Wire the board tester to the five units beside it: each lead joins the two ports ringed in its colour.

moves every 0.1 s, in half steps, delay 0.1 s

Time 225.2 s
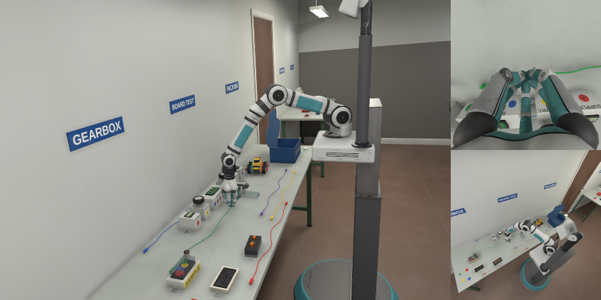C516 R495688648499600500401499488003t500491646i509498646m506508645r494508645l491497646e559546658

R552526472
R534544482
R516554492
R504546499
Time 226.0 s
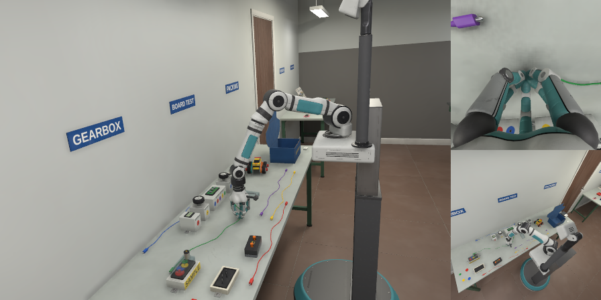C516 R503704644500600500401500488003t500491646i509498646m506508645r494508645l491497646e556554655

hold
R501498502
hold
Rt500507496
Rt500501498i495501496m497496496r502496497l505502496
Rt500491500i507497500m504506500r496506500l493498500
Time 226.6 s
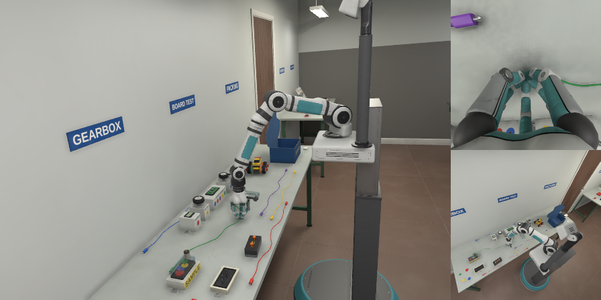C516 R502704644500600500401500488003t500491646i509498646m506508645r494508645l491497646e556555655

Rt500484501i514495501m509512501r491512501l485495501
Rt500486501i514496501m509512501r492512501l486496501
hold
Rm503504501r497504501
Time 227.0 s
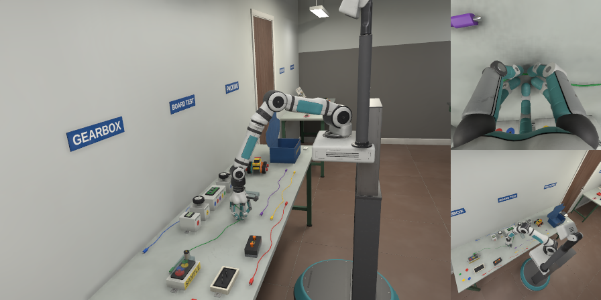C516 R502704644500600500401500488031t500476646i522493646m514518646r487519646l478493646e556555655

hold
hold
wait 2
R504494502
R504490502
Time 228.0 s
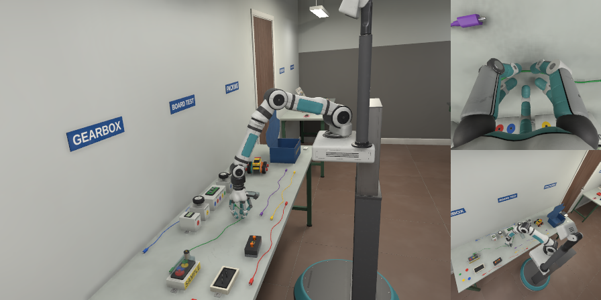C516 R503700644500600500401500488036t500474646i525492646m516521647r485521647l475492646e557552655

R507466499
R512452498
R515428496
R516412494
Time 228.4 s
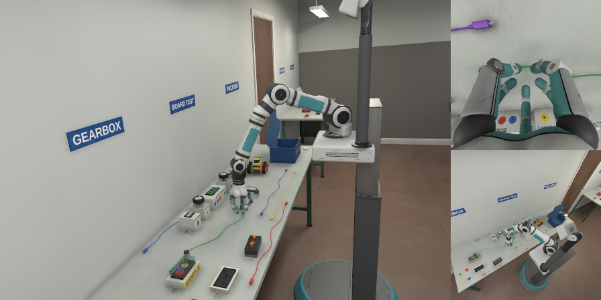C516 R504690643499600500401500488036t500474646i525492646m516521647r485521647l475492646e561542655

R515416496
R513432497
R510452500
R506468498
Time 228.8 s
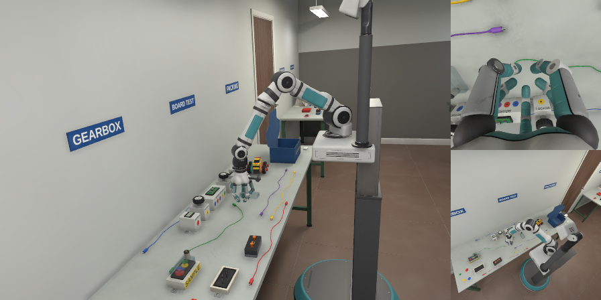C516 R507675642499600500401499488036t500474646i525492646m516521647r485521647l475492646e568531656

R497482497498496504500
R486494496498494510500
R474496493497492515500
R464496488497488521500
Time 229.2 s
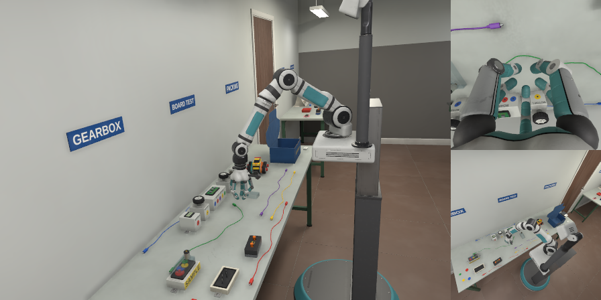C516 R503673641493600499402493484036t500474646i525492646m516521647r485521647l475492646e569530656

R454492486496486527500
R450490484496484529500
R449490482496484532500
R449490482497484534500
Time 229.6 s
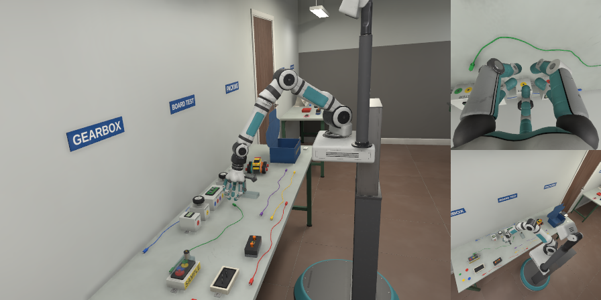C516 R491671637472596494408471473036t500474646i525492646m516521647r485521647l475492646e569530655

R452486483498484533500
R453482484500484531500
R454476486500484531500
R456472484500486534500
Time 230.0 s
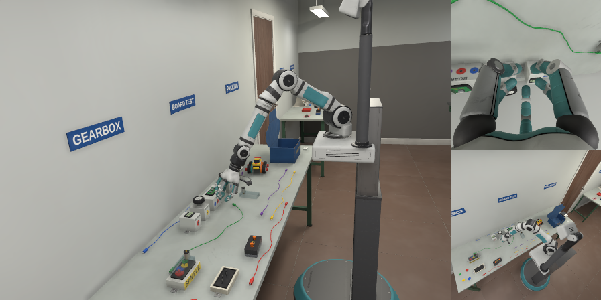C516 R479667633451587488421451463036t500474646i525492646m516521647r485521647l475492646e569531654

R459468485500486534500
R461468488501488533500
R471474496499500527500
R481482508495512519500
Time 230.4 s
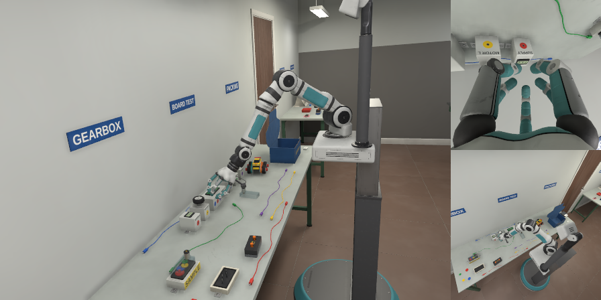C516 R470661630433573485438434458036t500474646i525492646m516521647r485521647l475492646e569531654

R489490522496524514500
R498496535496532508500
R506502542497534505500
R511506545499536506500
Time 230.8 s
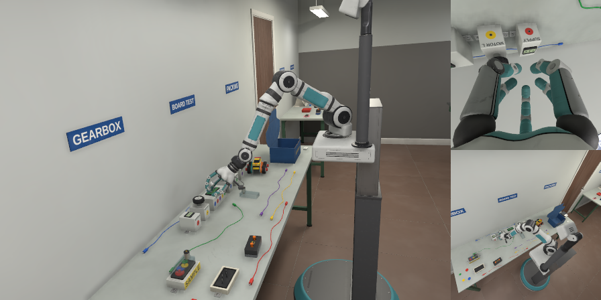C516 R468660637426567498435428474036t500474646i525492646m516521647r485521647l475492646e568532653

R518508550501536502500
R526510554503536497500
R532512554505536496500
R537516555506534495500
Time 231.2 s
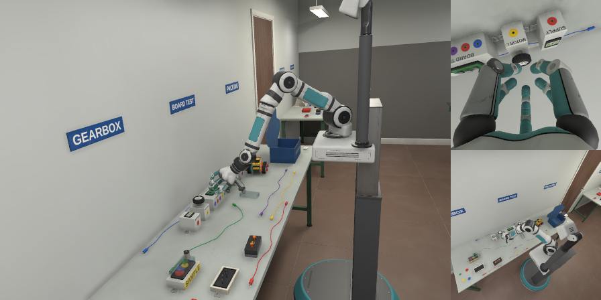C516 R473663649429568519430429491036t500474646i525492646m516521647r485521647l475492646e568533651

R543518552506534492500
R551518549507534489500
R557518544508532488500
R561520543507532486500
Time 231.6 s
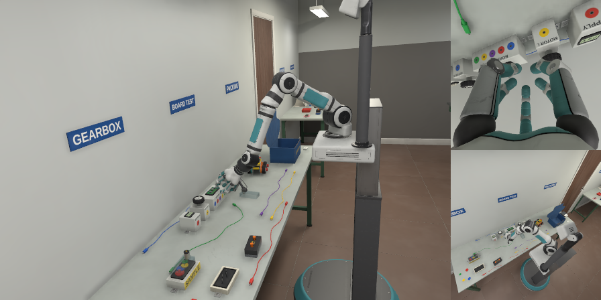C516 R484667660441571539425435505036t500474646i525492646m516521647r485521647l475492646e568533650

R566520539506532485500
R566518533506530482500
R559514524504524483500
R548510517503520487500
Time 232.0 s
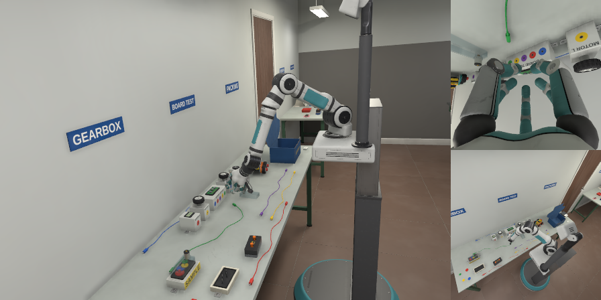C516 R498672668460575553420444520036t500474646i525492646m516521647r485521647l475492646e568534649

R536506512502514490500
R525504508501508494500
R514500504500504497500
hold
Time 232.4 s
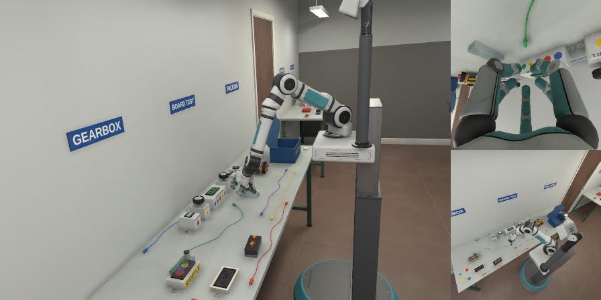C516 R504673670468576556419448525036t500474646i525492646m516521647r485521647l475492646e568534649

R501498502
hold
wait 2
R499508508
R491520518
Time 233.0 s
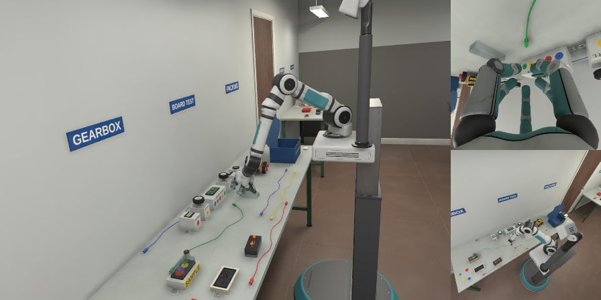C516 R504673670468576556419448525036t500474646i525492646m516521647r485521647l475492646e567535649

R484538531
R479554541
R477566548
R475570549
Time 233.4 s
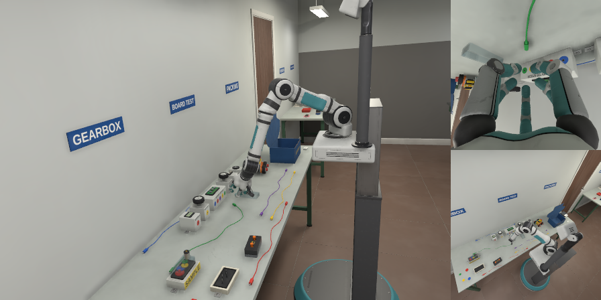C516 R499684677469576557418448525036t500474646i525492646m516521647r485521647l475492646e560545653

R481564539498498501500
R489552525
R496536511
R499524506
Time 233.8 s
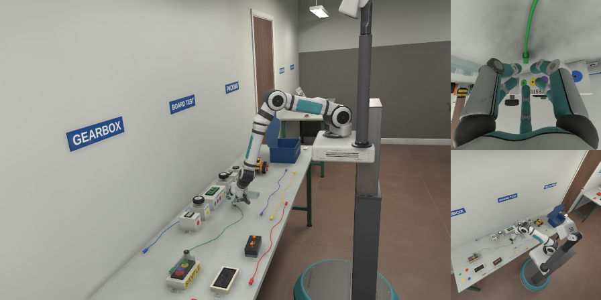C516 R495697684468577556418448525036t500474646i525492646m516521647r485521647l475492646e555556657

R501516504
R501512502
hold
hold
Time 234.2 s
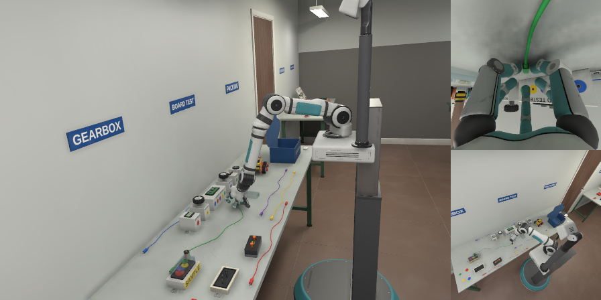C516 R495701685468577556418448525036t500475646i525492646m516521647r485521647l475492646e554559657

hold
R503500500t500500501i499500500m499499500r501499500l501500500
R504504499t500504500i496501500m497496500r503496500l505501500
R504504499t500507500i493502500m495493500r505493500l508502500
R504504499t500504501i491502501m497496500r503496500
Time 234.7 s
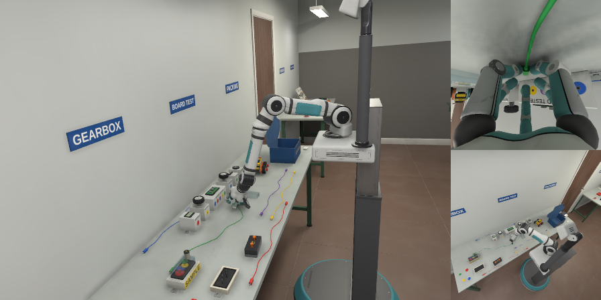C516 R495702684468577556418448525027t500479646i521494646m513518647r487518647l479493647e554560656

R504504499t500498501i501499501m497495500r503496500l505502500
R503504500t500499500i498498499m499499499r501499499l501500499
R503504500t500503498i493499496m496495497r504495497l505502497
Rt500506497i488500494m494492494r506491494l509503494
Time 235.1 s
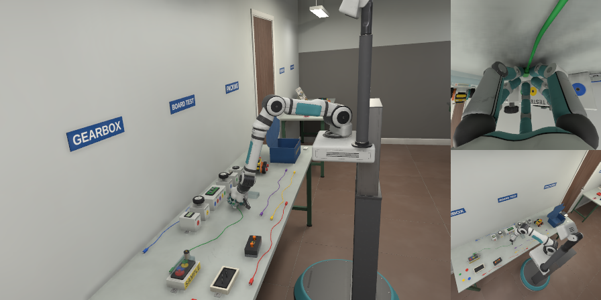C516 R495702684468577556419448525019t500482645i519497646m510514646r490514646l484495645e554560656

Rt500508496i486501493m493490493r507490493l511504493
Rt500506497i487499494m495493495r505493495l508503496
Ri488499495
Rt500503499i492497497m499501500r500500501l499501500
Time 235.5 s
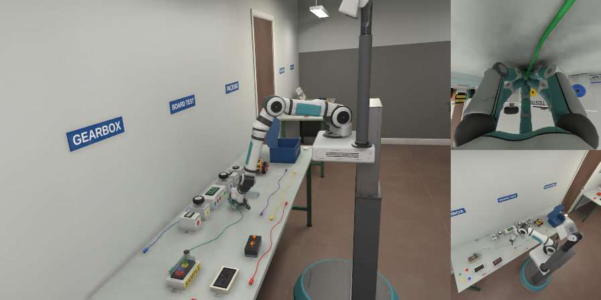C516 R495703684468577556418448525007t500484644i517500645m506507642r494508642l492496642e554561656

R503490503t500500501i496496499m501503502r498503502l496500502
R504482505m501503502
R504468507t500501499
R503452510
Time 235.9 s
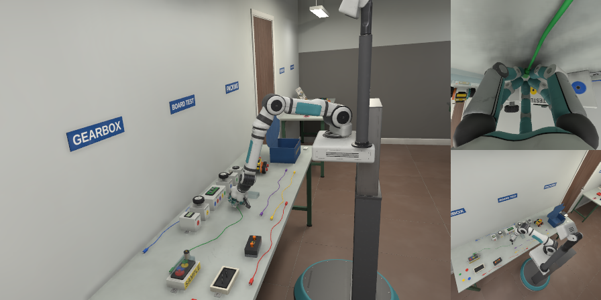C516 R495699685468577556418448525013t500482646i518499645m507510643r492511644l488496644e555557657

R507432518500498500500
R509414526500494500500
R514414543500486500500
R520424562500480500500
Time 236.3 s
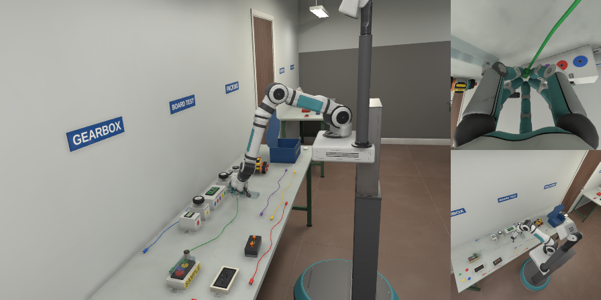C516 R497683691465577554417448520014t500482645i518499645m507510644r492511644l488496644e561541662

R522446580500474500500
R525468593500472500500
R527488592500470500500
R524498586500470500500
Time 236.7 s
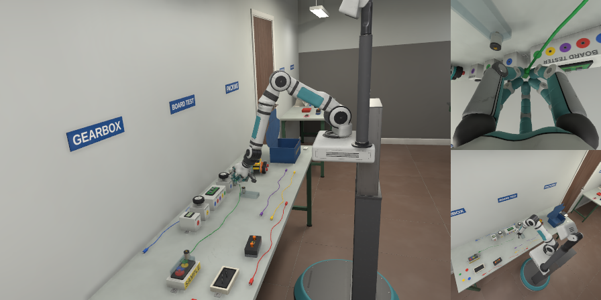C516 R502675709454577545415448502014t500482645i518499645m507510644r492511644l488496644e567531678

R525500583501470502500
R525500583501470502500
R523500582500470500500
R523500582500472500500
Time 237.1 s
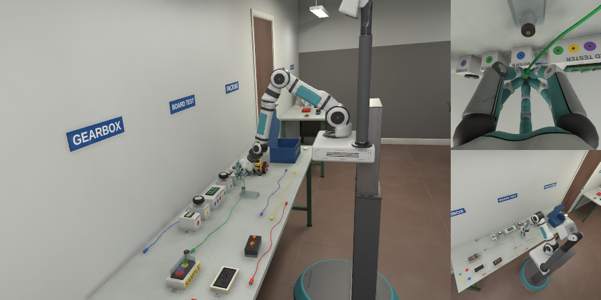C516 R506675728445577534416448483014t500482645i518499645m507510644r492511644l488496644e571531696

R525502583500472500500
R524502586500472500500
R523500587501474502500
R522500580501478502500
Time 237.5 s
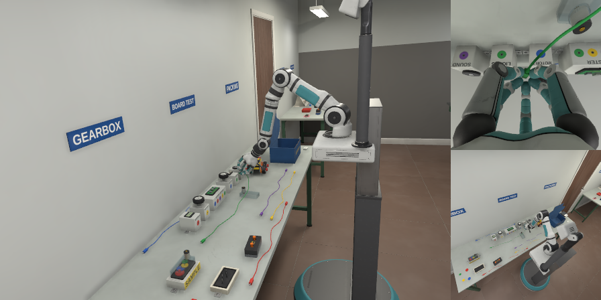C516 R511676746440577522422448467014t500482645i518499645m507510644r492511644l488496644e579533712

R521500566500484500500
R515500550500488500500
R511498535502492499500
R507498521
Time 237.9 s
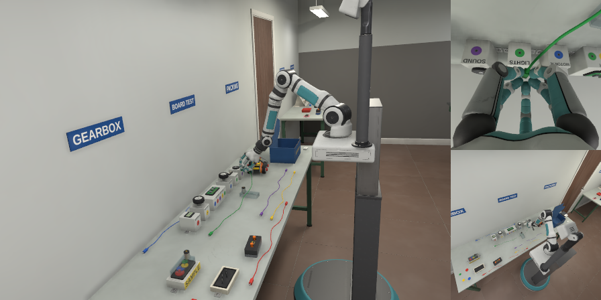C516 R514676758438577516425448459014t500482645i518499645m507510644r492511644l488496644e583535721

hold
hold
hold
hold
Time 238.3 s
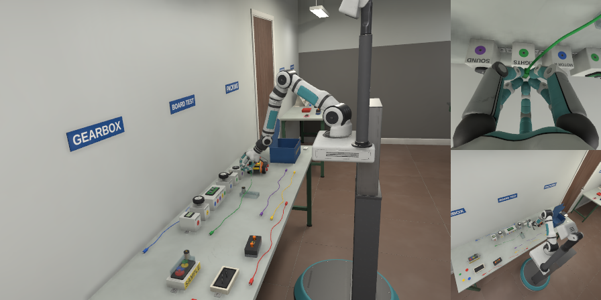C516 R514676759438577516425448459014t500482645i518499645m507510644r492511644l488496644e584535721

hold
R500498497
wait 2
R503500500
R503508500500498500500
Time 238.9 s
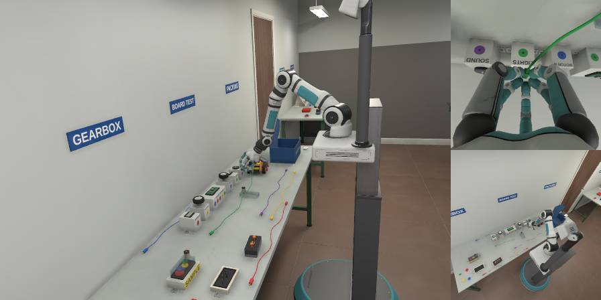C516 R514676759438577516425448459014t500482645i518499645m507510644r492511644l488496644e583535721

R500520500
R498538501499496498500
R497550503
R495556507499496498500
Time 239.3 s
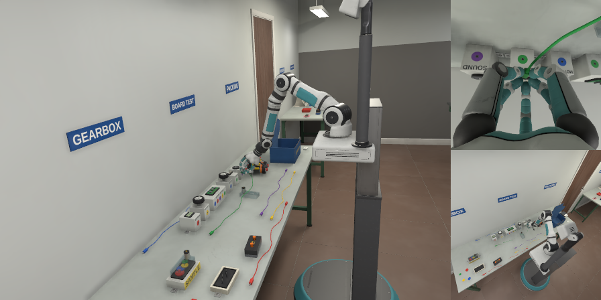C516 R513685759438577514426449457014t500482645i518499645m507510644r492511644l488496644e581542724

R492554506
R489542506500498500500
R485526504
R485512504
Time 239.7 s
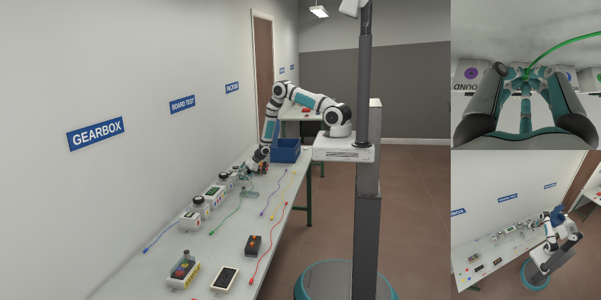C516 R511694761438578513426449456014t500482645i518499645m507510644r492511644l488496644e578551727

R488504505
R491498505
R494498502
hold
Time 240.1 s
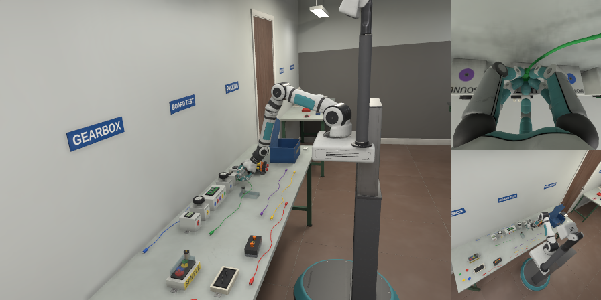C516 R508695762439578513426449456014t500482645i518499645m507510644r492511644l488496644e577553727

R500498500
Rt500504498i494498497m499499499r501499499l501501499
Rt500505498i493498497m498498499r502497499l502501499
Rt500507497i490499496m497496497r503495497l505502497
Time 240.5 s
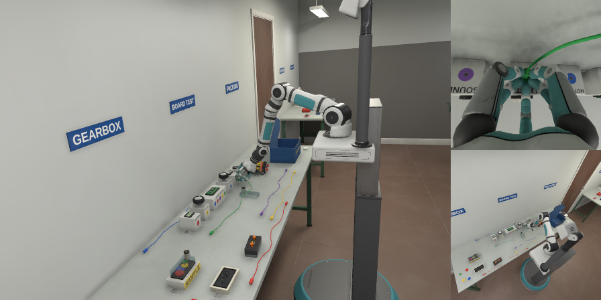C516 R508695762438578513426449456012t500482645i517499644m507510643r493510643l488496643e577553727

R498498501501500502500t500511495i485500493m494491494r506491494l510503494
R497498503502500506500t500506497i490498496m497497498r503496498l504502498
R496500501505500512500
R496502501507500518500t500507496i488498494m497496497r504496496l503503497
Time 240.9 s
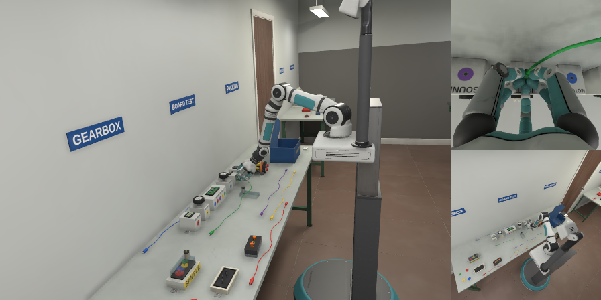C516 R508695762435575514428447455008t500484645i516500644m506507642r493508643l492495642e577554727

R495500504507500521500t500509495i485499492m495494495r506493494l506504495
R495498504508500519500t500511494i483500491m494492494r507491493l508505494
R494496502507500518500t500512493i481500489m493491492r508490492l510506493
R493496504506500513500t500514492i479501488m492490491r510488490l511506492
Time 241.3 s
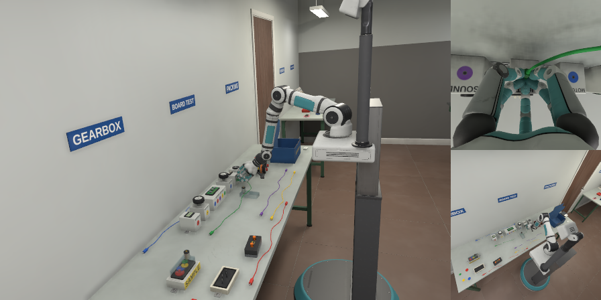C516 R507695762426565518436440453006t500485644i516501644m505506641r494507642l494496640e577558729

R493498504505500509500t500514491i478501486m491489490r510488489l511507491
R494496502t500515492i478501487r510488489l511507492
hold
R497496503
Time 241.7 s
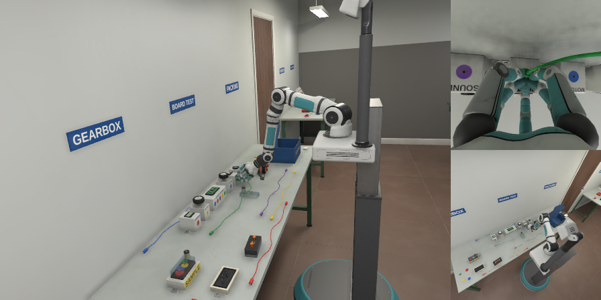C516 R507696763424563519438439452005t500485644i515501643m504506641r494507642l496496640e577559730

hold
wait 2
R498496501t500508496i489500494m496494495r506494495l505503496
Rt500500499i499500500m500499500r500499500l501500500
Rt500499500i500499500m500501500r500501500l499500500
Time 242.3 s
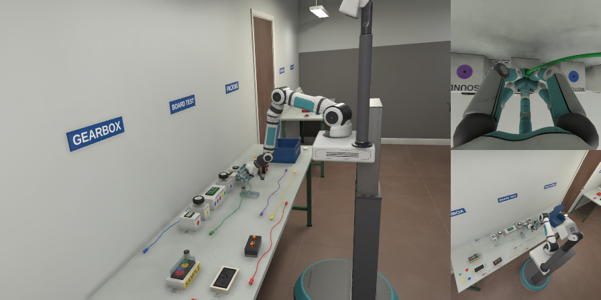C516 R507696763424562519438439451007t500484645i516502644m504506641r492507642l495496640e577559730

R500496500500500500500i500499500m500501500
R507498496496508495500t500500499m501501500r501500499l499500500
R513500494492516491500i500499499r500500499l499500500
R515504490491520486500t500497500i502498499m502503500r499502499l497499500
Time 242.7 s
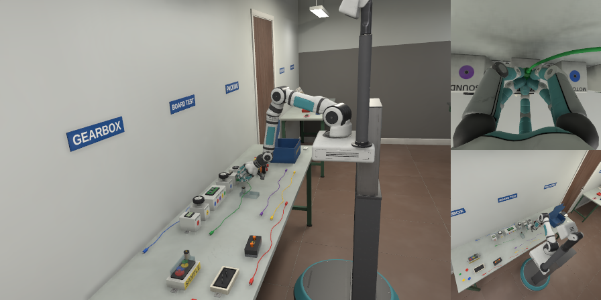C516 R508696762427565521433440457010t500482645i518501645m505508641r491509643l494495640e576557728

R516506492493518488500t500496501i503496500m504506502r498505501l492498502
R511502494496510493500t500496501i503496501m505507503r497506502l490498504
R506500498497504497500t500497501i503495502m505507504r497506503l489499505
Rt500498501i502496502m504506503r497505503l491499504
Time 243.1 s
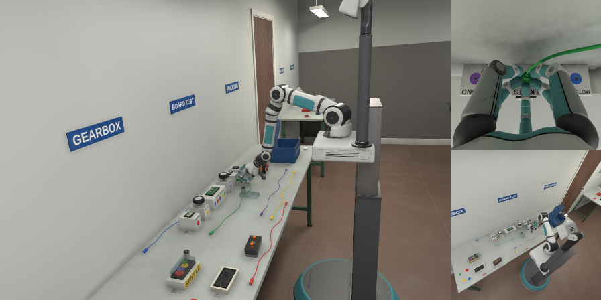C516 R510697761434571525426442466023t500478646i521497645m510514644r488515644l485493644e575555726

Rt500498501i502496501m503504502r498504502l494499502
Rm502503501l496499501
Rm502502501r499502501
Rt500503500i497500501m499498501r502498501l502501501
R502498499t500507500i493502500m497495500r504495500l506503500
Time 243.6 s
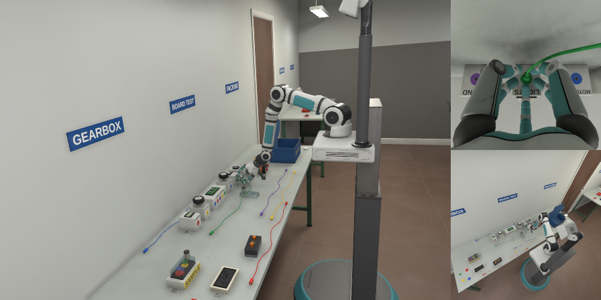C516 R510697761434571525426442466031t500476647i523493646m513519646r486518646l478492646e575555726

Rt500510500i490503500m494492500r506492500l509504500
Rt500505500i495502500m497496500r503495500l505502500
R500496500t500505500i499500500m497496500r503495500l505501500
Rt500503499i496501498m498497498r502497498l503501499
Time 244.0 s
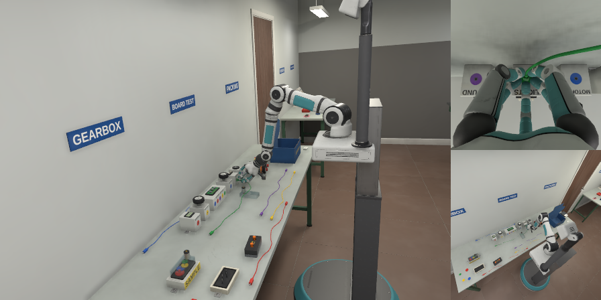C516 R510697761434571525426442466015t500485647i516495647m509513647r491512647l485495647e575555726

Rt500506496i489503494m495493495r505493494l508503495
Rt500508495i486504493m494491494r507491494l510503494
Rt500508496m494492495r506492495l509503495
Rt500509496i486503493m493491495r507491495l509503495
